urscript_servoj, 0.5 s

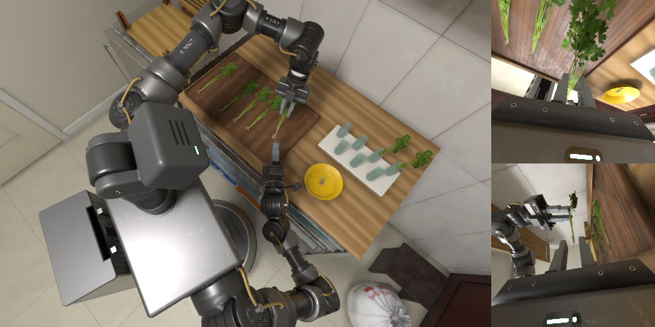R joints 35 23 -89 122 30 -26 -64, 420 94 119, 56 83 0, 0 0 -100, 22. L joints 105 26 -113 85 -72 36 5, 528 197 131, -29 -21 -93, 58 -81 0, 18. Torso joints 741. Base. Camera 138 -173 919, 18 31 -93, 87 -50 0
servoj([0.6102, 0.4003, -1.5546, 2.1243, 0.5196, -0.4600, -1.1191]) # right
rq_move(203) # right
servoj([1.8250, 0.4507, -1.9773, 1.4824, -1.2651, 0.6210, 0.0862]) # left
rq_move(213) # left
set_torso([0.741])
set_base([0.000, 0.000, 0.0000])

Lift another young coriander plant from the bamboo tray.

servoj([0.6544, 0.3489, -1.5643, 2.0617, 0.5145, -0.4704, -1.0757]) # right
rq_move(210) # right
servoj([1.8239, 0.4523, -1.9764, 1.4804, -1.2646, 0.6204, 0.0900]) # left
rq_move(216) # left
set_base([0.000, 0.000, -0.0003])
